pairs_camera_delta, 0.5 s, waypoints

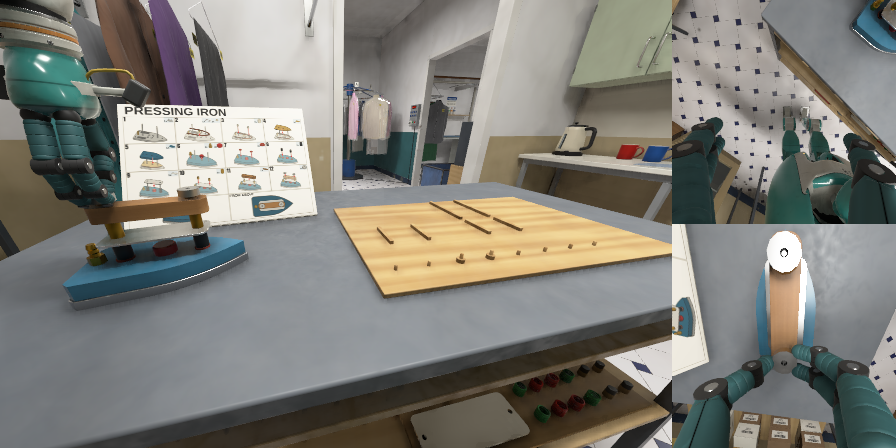R -309 -42 291, -4 92 40, 41 38 -83, 18, tips 0 -19 145, 12 16 146, -12 15 146. L -277 -59 -102, 0 92 39, 62 -31 72, 126, tips 0 75 145, 12 -74 147, -12 -74 147. Base. Head -52 23. Camera 213, 0 -92 -39

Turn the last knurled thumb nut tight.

R: position x=+3 y=-1 z=+0 rotation rx=-2.5 ry=+55.3 rz=+24.0 grip=-15 thumb thumb_x=+0 thumb_y=+13 thumb_z=-5 index index_x=+0 index_y=-7 index_z=-3 middle middle_x=+0 middle_y=-6 middle_z=-2 | L: position x=+0 y=+0 z=+0 | base forward=+0 left=+0 turn_left=+0.0 | head pan=+0.1 tilt=+0.0
